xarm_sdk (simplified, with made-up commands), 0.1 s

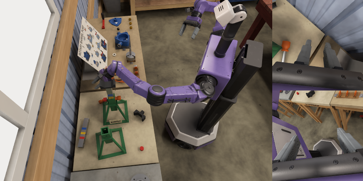R 277 -131 286, 12 77 -63, 85 -41 -33, 94. L 733 380 121, 60 46 -65, 76 -57 31, 33. Base. Camera 174 907 1114, 24 -50 -83, -92 -40 -3
right.set_servo_cartesian([277.0, -131.3, 286.0, -152.3, -44.7, 44.3])
right.set_gripper_position(850)
left.set_servo_cartesian([733.3, 379.8, 121.0, 154.9, -43.7, 71.4])
left.set_gripper_position(298)
base.move(0.0, 0.0, 0.0)

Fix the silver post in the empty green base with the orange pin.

right.set_servo_cartesian([276.7, -131.4, 286.0, -152.4, -44.7, 44.3])
left.set_servo_cartesian([717.5, 382.2, 120.8, 145.0, -32.8, 92.2])
base.move(-0.2, 0.0, 0.0)
